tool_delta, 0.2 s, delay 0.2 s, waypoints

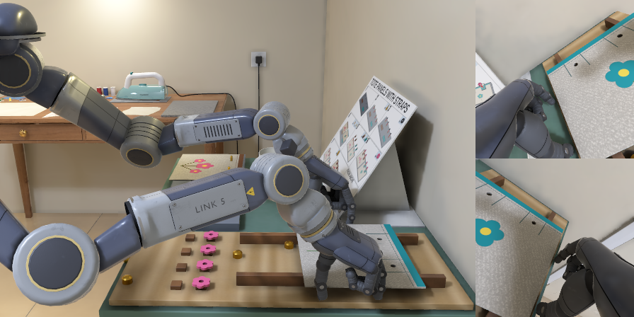R 170 437 677, 2 99 10, 100 -1 -4, 47, tips 15 4 124, 15 89 125, 6 44 74, -10 40 66, -21 39 59. L 180 435 937, 1 99 -10, -100 1 5, 47, tips 15 -4 125, 15 -89 125, 7 -44 74, -9 -41 66, -21 -39 59. Base. Camera 473, 0 30 95, 100 1 0

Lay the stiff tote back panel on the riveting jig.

R500504499499499501501t500500500i500500500r500500500l500500500 L500496499501500500499t500499500i500500500m500500499r500500500l500500500 B500499500
